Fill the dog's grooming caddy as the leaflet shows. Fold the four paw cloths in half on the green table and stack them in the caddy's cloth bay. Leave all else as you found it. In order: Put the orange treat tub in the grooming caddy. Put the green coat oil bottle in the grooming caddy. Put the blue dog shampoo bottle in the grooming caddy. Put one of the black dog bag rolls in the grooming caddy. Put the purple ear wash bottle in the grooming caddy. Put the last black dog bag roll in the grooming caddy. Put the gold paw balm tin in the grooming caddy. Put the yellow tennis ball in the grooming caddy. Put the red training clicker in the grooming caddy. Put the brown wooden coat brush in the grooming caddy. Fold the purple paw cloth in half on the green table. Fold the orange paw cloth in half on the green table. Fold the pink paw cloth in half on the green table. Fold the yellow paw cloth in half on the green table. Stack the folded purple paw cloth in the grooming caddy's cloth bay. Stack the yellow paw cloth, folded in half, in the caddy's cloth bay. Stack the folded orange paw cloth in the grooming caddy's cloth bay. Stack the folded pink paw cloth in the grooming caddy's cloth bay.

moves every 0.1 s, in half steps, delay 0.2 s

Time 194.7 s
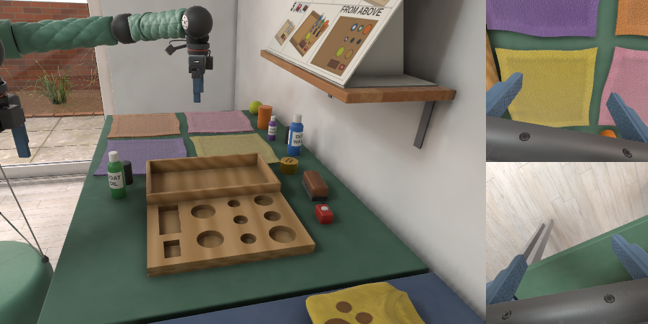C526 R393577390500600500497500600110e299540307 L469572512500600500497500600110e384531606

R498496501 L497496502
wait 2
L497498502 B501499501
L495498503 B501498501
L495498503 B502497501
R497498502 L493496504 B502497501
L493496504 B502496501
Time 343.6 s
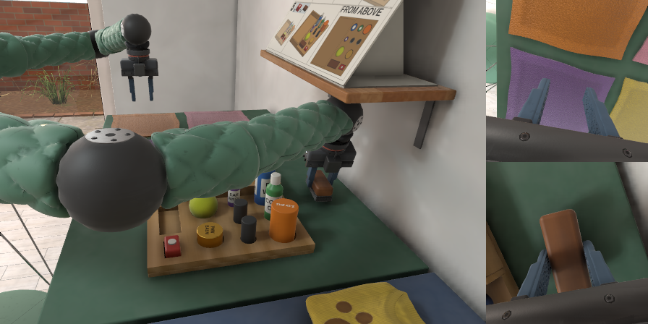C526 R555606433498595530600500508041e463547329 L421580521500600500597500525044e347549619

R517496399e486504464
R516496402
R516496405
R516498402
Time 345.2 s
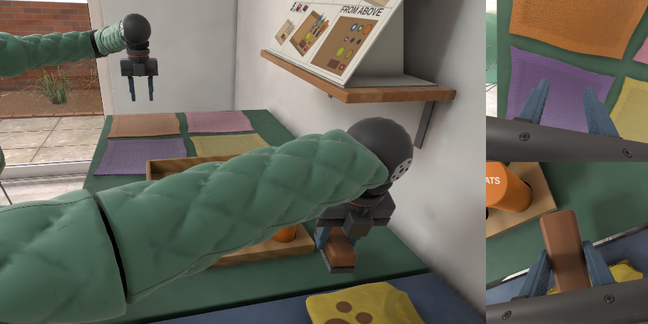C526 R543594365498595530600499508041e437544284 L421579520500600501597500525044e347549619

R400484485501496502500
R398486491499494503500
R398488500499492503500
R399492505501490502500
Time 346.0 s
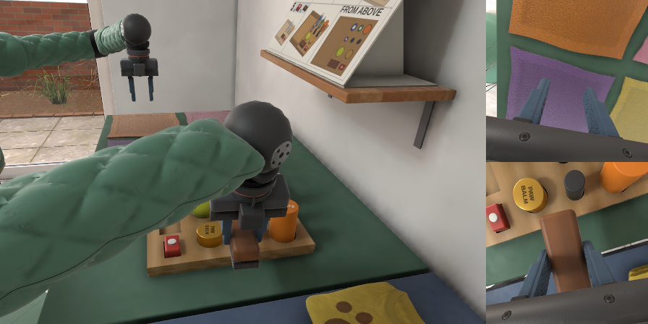C526 R502590362496595530599499516041e412544262 L422579520500600501597500525044e348549619

R411496531501492502500
R419498544501492502500
R430500558
R445500566
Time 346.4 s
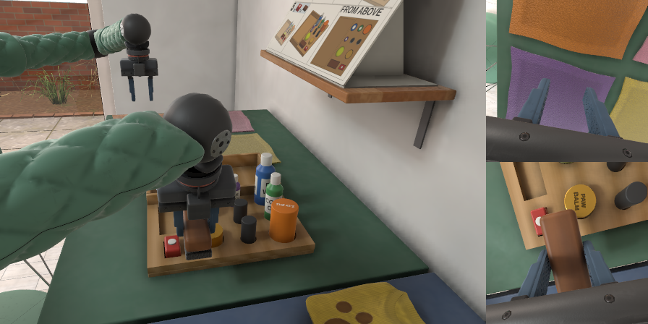C526 R481590368493595530597500523041e402544256 L421579520500600501597500525044e348549619

R456502573500498500500
R463502573
R467502575
R468504572e551496536
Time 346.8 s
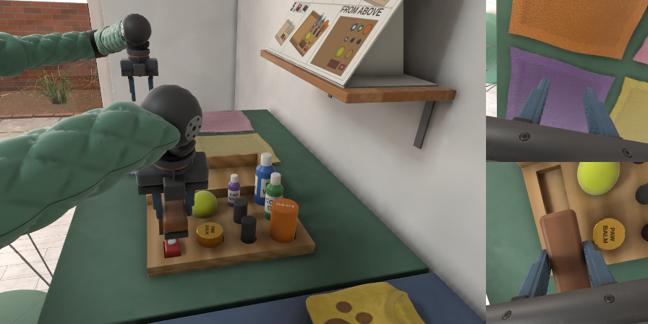C526 R472591382492595529597500525041e408544259 L422579520500600501597500525044e348549619

R473512562e545496533
R480522551e540502529
R487532532e528512522
R493532519e520508516
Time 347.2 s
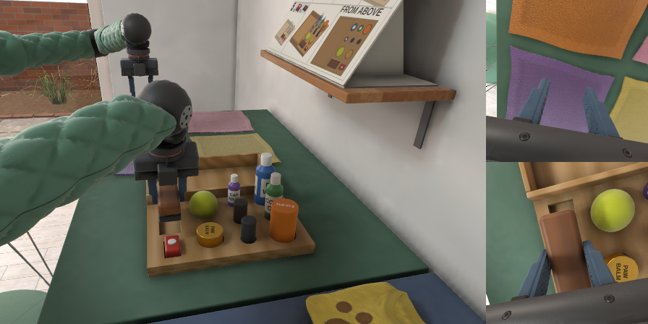C526 R467593394492595529597500525041e415543264 L422580520500600501597500525044e348548619

R496530509
R497520507
R498512504
R497508502
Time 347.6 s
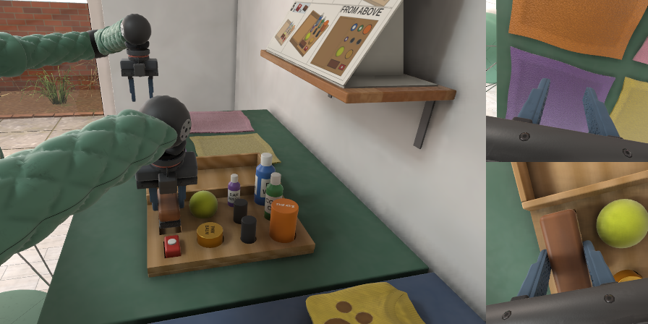C526 R466601398492595529597500525041e419545267 L422579520500600501597500525044e348549619

hold
R498498501
hold
hold
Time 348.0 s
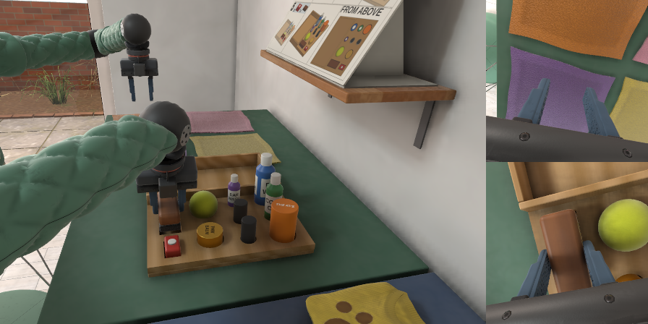C526 R466602399492595529597500525041e419546267 L422579520500600501597500525044e348549619

hold
R498498501
R497500502
R497502502
R498506501
R498508501
R498508501
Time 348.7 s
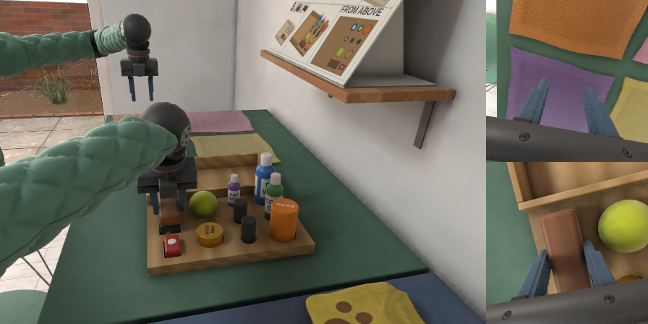C526 R466603399492595529597500525041e419546267 L422579520500600501597500525044e348549619

R497508499
R497508499
R498508501
R498508501
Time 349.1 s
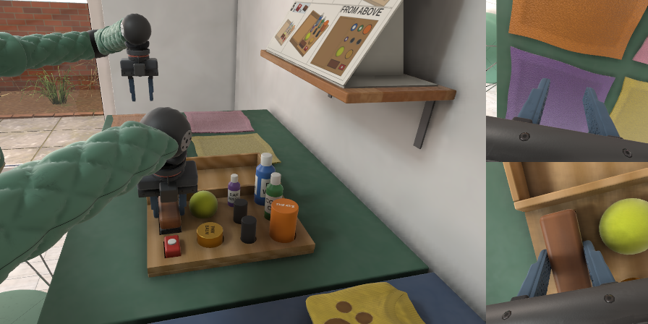C526 R466605399492595529597500525041e419547267 L422579520500600501597500525044e348549619

R498508501
R497506499
R498496501
hold
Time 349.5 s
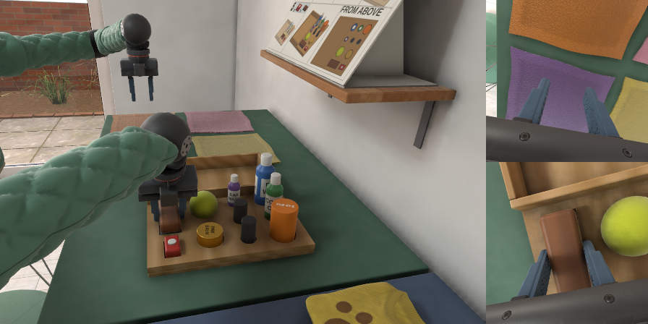C526 R466607399492595530597500525041e419547267 L421579520500600501597500525044e348549619

hold
hold
hold
hold
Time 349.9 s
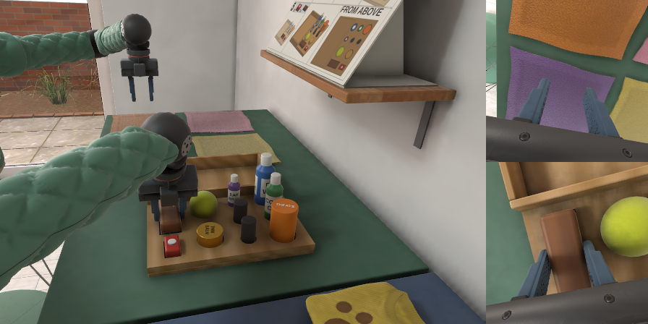C526 R466607399492595529597500525041e419547267 L422579520500600501597500525044e348549619

R497498499500500500510
R497498499500500500509
hold
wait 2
R498496501
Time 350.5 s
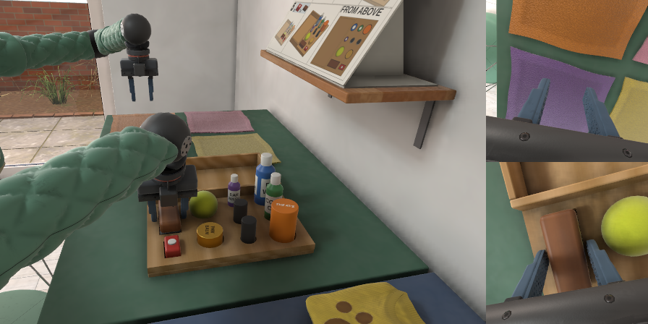C526 R466607399492595529597500525050e419547267 L422579520500600501597500525044e348549619

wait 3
R499492498 L497500499
R499484498 L498504497500500500503
R499474498 L500510496
R498462497 L502514492500502500504
R498448494 L501520487
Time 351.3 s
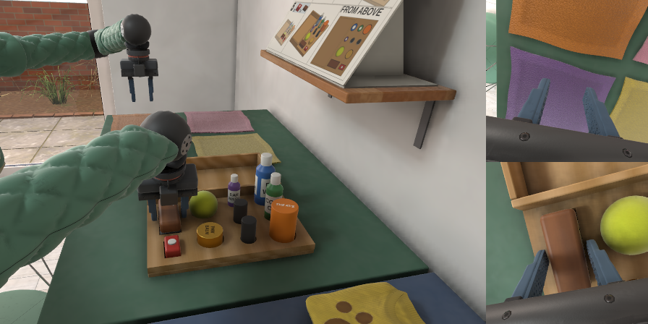C526 R466605399492595530597500525050e419547267 L422580520500600501597500525047e348550619

R497440499 L502526485
R486446523494502499500 L502530485500502500500
R471464551489502498503e554478548 L501528487500502500505
R462480571486502497500 L501528487499502498500
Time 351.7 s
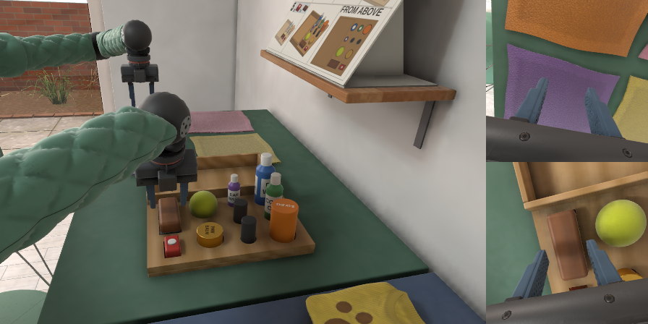C526 R466595398492595529597500525050e420544268 L422585517500600501597500524048e351552618

R458490579485502495505 L503530486499502498500
R456494580485502495500 L502528485
R456496580486502497500 L502526485500502500504
R456494580486502497500e575478592 L501526483500504500500
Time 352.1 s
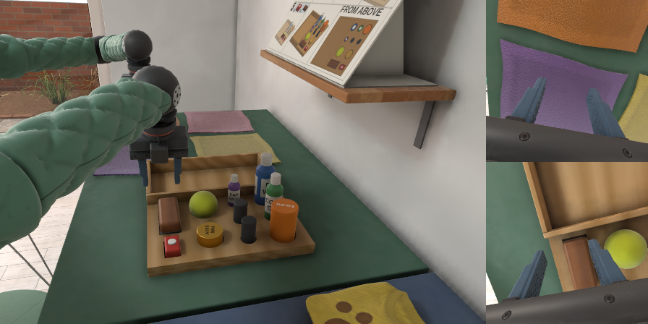C526 R459592413495598519597500523055e435540282 L423592514500600500597500523053e354556617

R456494580488502496503e570474600 L502528485
R457494577488502496500e566476608 L501526487
R456498580486502497500 L500524488500502500500
R458500579488502496500 L501522490
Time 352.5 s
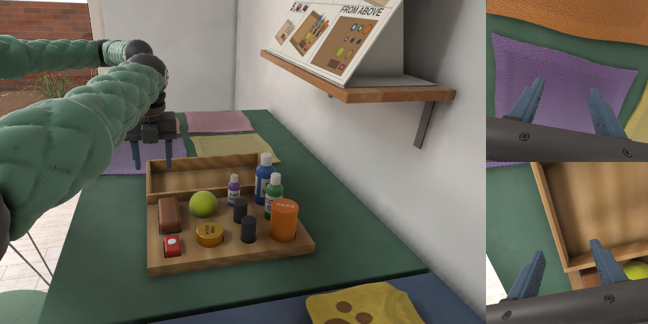C526 R450591430498599510598500521058e450534302 L424598511500600501598500521057e356559615

R458504579491502496500 L501522490499502498503
R458510579493500497500e545494611 L500522493
R458516579496500500500e539498606 L498520494500500500500
R460524575 L500518496
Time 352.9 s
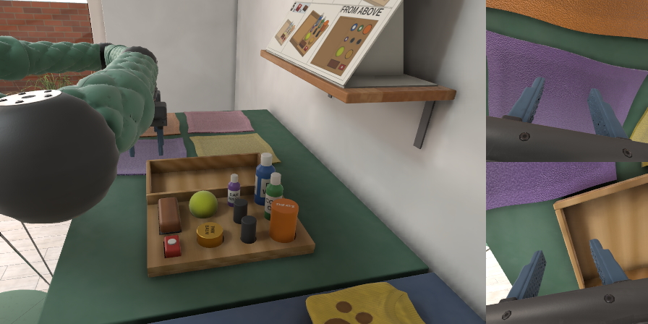C526 R442592447500600501598500520058e461531325 L425604509500600500598500520057e357561615

R464532566500500500500 L500514496
R472544546 L500514496
R482550528 L498514497
R493548511 L498514497
